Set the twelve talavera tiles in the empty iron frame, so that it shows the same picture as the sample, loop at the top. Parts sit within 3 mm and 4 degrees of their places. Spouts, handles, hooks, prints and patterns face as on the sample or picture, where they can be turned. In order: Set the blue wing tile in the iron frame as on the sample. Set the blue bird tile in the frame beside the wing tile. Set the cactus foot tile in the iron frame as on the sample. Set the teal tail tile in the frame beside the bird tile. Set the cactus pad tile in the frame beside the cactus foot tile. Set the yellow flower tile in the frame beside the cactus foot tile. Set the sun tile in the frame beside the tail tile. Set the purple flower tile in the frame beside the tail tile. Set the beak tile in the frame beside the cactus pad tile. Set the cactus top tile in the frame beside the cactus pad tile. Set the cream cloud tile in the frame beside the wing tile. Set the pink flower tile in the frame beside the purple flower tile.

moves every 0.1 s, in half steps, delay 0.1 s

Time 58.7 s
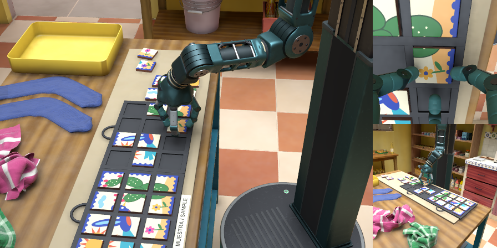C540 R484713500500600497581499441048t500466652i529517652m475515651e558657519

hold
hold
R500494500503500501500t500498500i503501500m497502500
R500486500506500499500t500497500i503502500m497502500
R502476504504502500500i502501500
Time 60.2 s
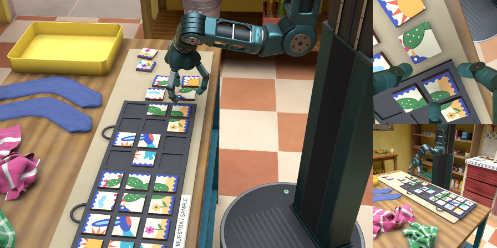C540 R489706534500600499541499409070t500457652i537522652m462522652e561657522

R514502602502544499500
R514506597502542499500
R512510587503538501500
R509514571503530501500
R507516554502524499500
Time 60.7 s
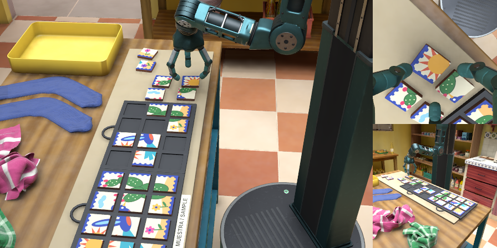C540 R492707560500600500504500400070t500457652i537522652m462522652e557657524

R504514538502516499500
R502510523502510499500
hold
R501502502
hold
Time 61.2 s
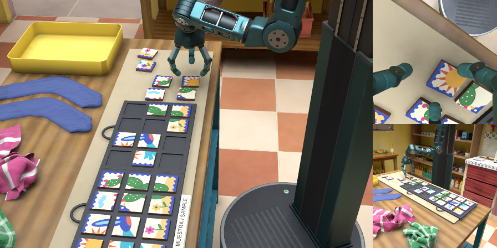C540 R493710567500600500493500400070t500457652i537522652m462522652e553657526

hold
R500508500
R501518502500502500500
R501520502
R500516500t500502500i498499500m502499500
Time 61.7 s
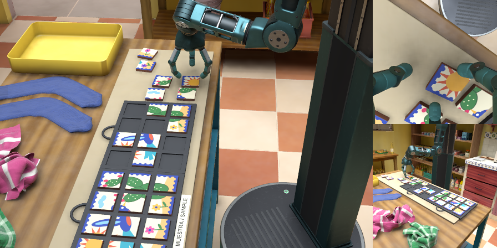C540 R494713567500600500493500400070t500457652i537522652m462522652e553657526

R500510500t500508500i493496500m507496500
R500506500t500511500i490494500m510494500
Rt500511500i490494500m510494500
Rt500502499i496498499m504498499
Rt500504498i492495497m508495497
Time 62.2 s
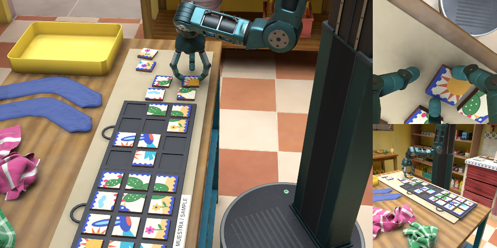C540 R493715567500600500493500400051t500468652i530517653m470517653e553657526

R500502500t500506498i488493496m512493496
hold
hold
R500494500
R500486500
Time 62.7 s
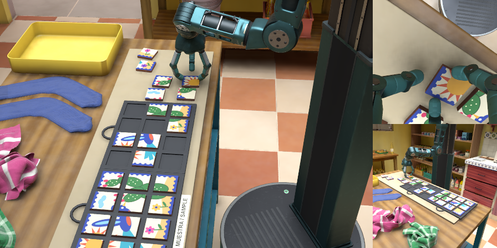C540 R494715567500600500493500400047t500474650i530517653m470517652e553657526

R498474496500498500500i488493496
R495468489500496500500
R488468479500490500500
R480472467500484500500
R469480446500474500500
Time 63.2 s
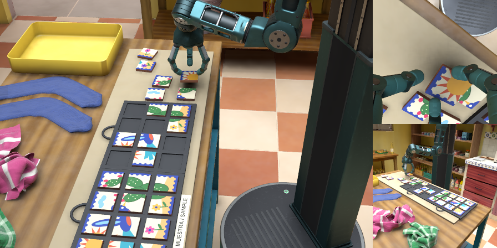C540 R492707564500600500498500400047t500474650i530517653m470517652e553657525

R457492430498466501500
R450498415498460501500
R446500408500456500500
R446500406500454500500
R444500407498456501500
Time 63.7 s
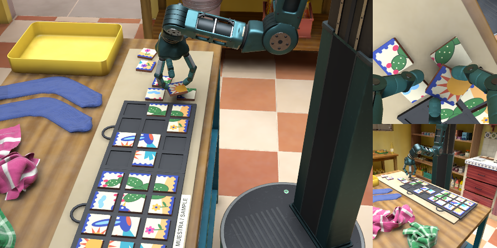C540 R479706543500600501533501406047t500474650i530517653m470517652e551656523

R443500405498456501500
R443500405498454501500
R444500407498454501500
R444498407498454501500
R446498406498456501500
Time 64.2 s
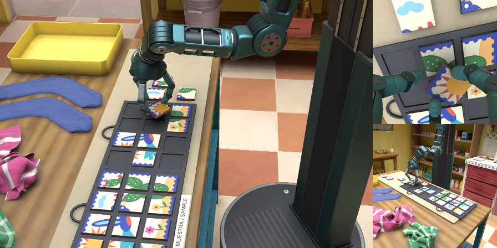C540 R464706518500600501569500428047t500474650i530517653m470517652e542654518

R445500404498456501500
R443500405498454501500
R444500407500454500500
R446502412500458500500
R451506419498462501500
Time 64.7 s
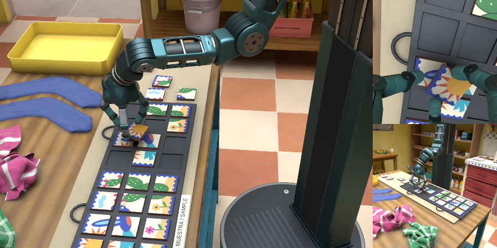C540 R449706492501600501593500463047t500474650i530517653m470517652e528649509

R460510433498468501500
R469512446498474501500
R479512464499482503500
R488508479499490503500
R494504492498496501500
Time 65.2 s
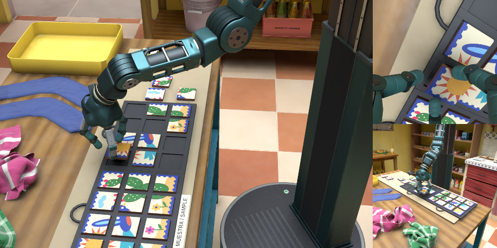C540 R440709477500600501599500487047t500474650i530517653m470517652e517641501

hold
hold
hold
hold
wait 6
R500510500502498504500
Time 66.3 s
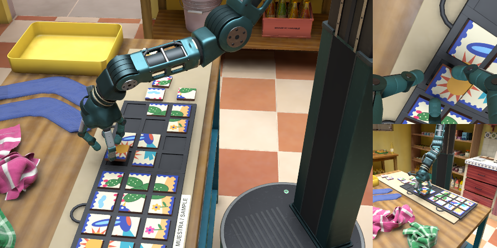C540 R439709476500600500599500488047t500474650i530517653m470517652e516640501

R502518499501498506500
R502518499
R500514500
R498508501
Rm511493496
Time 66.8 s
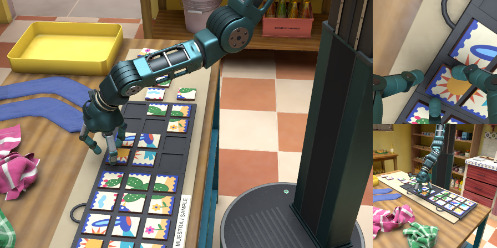C540 R439713476497600500599503488047t500474650i530517653m470517652e517641501

R500502500t500496500i492495497m508496497
Rt500490502i499500499m501500499
R500502500t500487502i504503500m496503500
Rt500490502i505503500m495503500
hold
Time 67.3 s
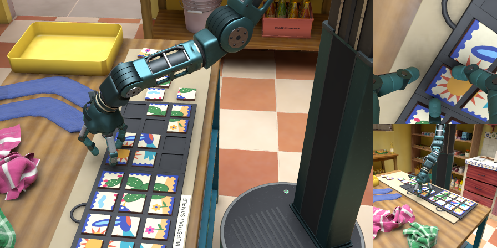C540 R439713476497600500599503488054t500465652i531518652m469518652e517640501

hold
R500492500501500497500t500497500i503501500m498501500
R501486502499500494500t500496500i503502500m497502500
R499476507
R500470515499502498500
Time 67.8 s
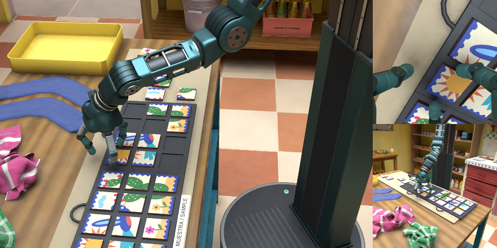C540 R440712476499600500599501488067t500458653i536521652m464521652e516640501

R505472531500506500500
R509478549500510500500
R510486570500514500500
R512494587502516499500
R515500599502518499500
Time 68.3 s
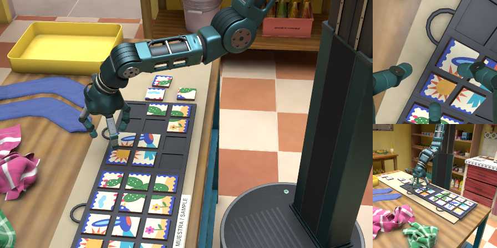C540 R441705487499600500598500481070t500456652i537522652m462522652e520644506

R515502603500518500500
R516500605500518500500
R516500605500520500500
R515500603502520499500
R516500605502518499500
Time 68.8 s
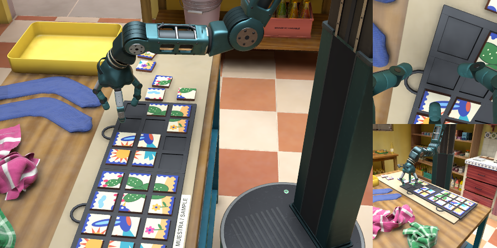C540 R445705515500600499594500465070t500456652i537522652m462522652e527649517

R516500605502518499500
R516500605500520500500
R515500603500520500500
R515500603502518499500
R515500603502518499500
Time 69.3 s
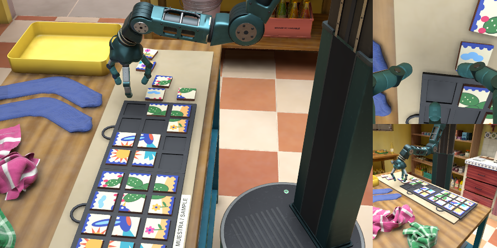C540 R449705543500600499586500448070t500456652i538522652m462522652e530650526

R515500603501518502500
R515506599501518502500
R514510588502516499500
R511514572502514499500
R508516556502510499500
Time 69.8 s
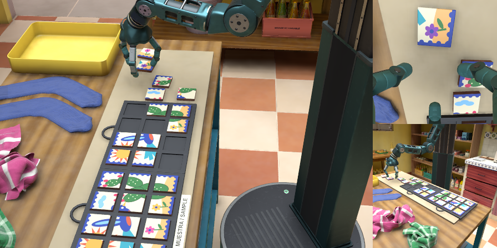C540 R453707570500600500576500435070t500456652i538522652m462522652e528649535

R504514538500508500500
R502510523
R502506510
hold
hold
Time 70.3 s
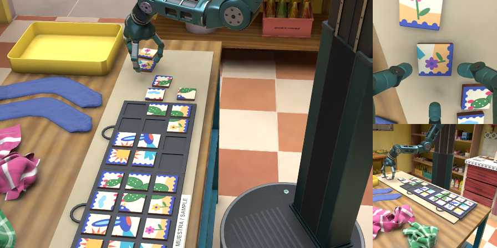C540 R455710580500600499572500431070t500456652i538522652m462522652e527647539

R500510500
R501520502
R501520502
R500516500t500503500i498499500m502499500
R500510500t500508500i493496500m507496500
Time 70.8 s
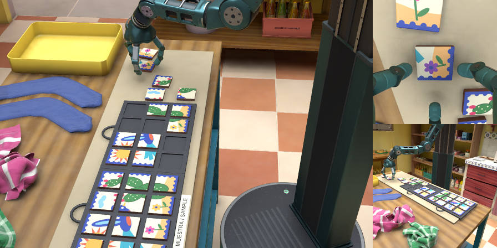C540 R455713580500600500572500431070t500456652i538522652m462522652e527647540

R500506500t500512500i490494500m510494500
Rt500511500i490494500m510494500
Rt500503499i496498499m504498499
Rt500507498i491495497m507496498
Rt500509497i488493496m509495497
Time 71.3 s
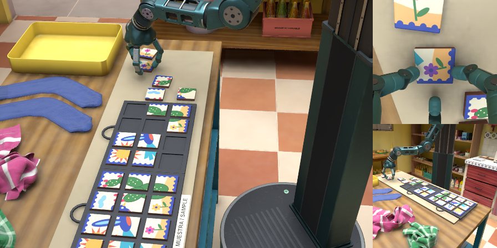C540 R455714580500600500572500431049t500467653i530517653m473516652e526647540

hold
R499494498
R499484498
R500474496
R502468490
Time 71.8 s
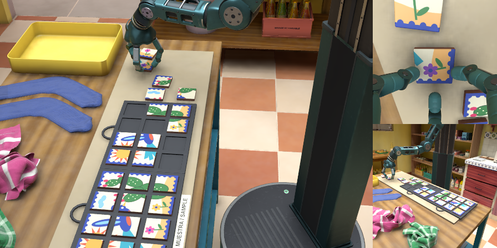C540 R455713580500600500572500431042t500467652i529517653m481511649e527647539

R505468478
R509472463
R512482440502498499500
R516492420
R520498405500496500500
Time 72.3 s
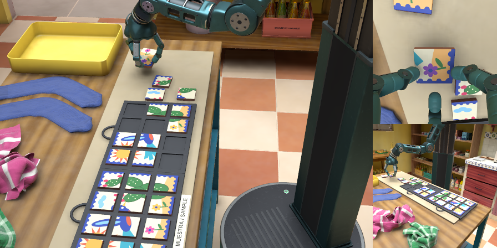C540 R456706571500600500572500431042t500467652i529517653m481511649e531650535

R523498397
R523500392500496500500
R521502393
R521502393497496499500
R522500395
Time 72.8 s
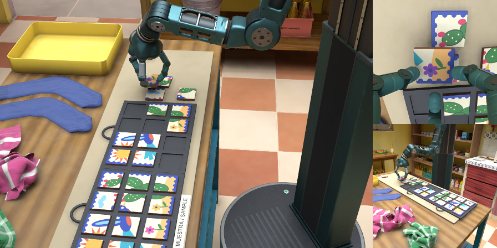C540 R462706544499600501574501433042t500467652i529517653m481511649e541654524

R523500392499496498500
R523500392
R523500392498496501500
R521500393
R521500393499496498500
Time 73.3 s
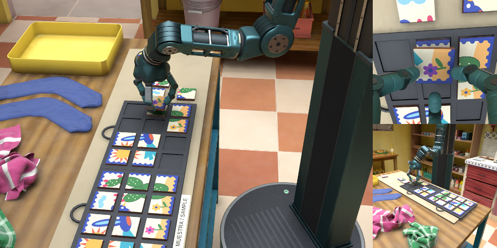C540 R468706518500600501576501435042t500467652i529517653m481511649e546655518

R522500395
R522500395499496498500
R522502395
R521504398498496501500
R521508407
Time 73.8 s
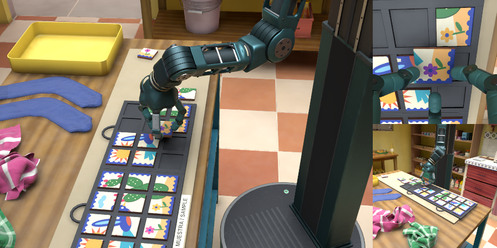C540 R474706486500600501579501438042t500467652i529517653m481511649e544654510

R516510424499498498500
R511512442499498498500
R508512459
R506508475
R501504488
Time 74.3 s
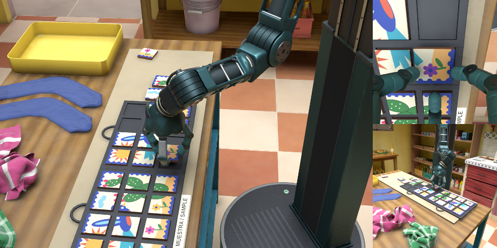C540 R478708468500600501580501440042t500467652i529517653m481511649e541652501

hold
R500500500
hold
R501500502
R502508504496500500500
R503516507492498502500
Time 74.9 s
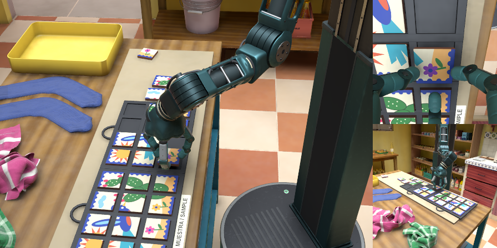C540 R479709465500600500580500440042t500467652i529517653m481511649e541651500

R503516505
R502514504
R500508500
R500506500
Rt500505498i492496497m496502501
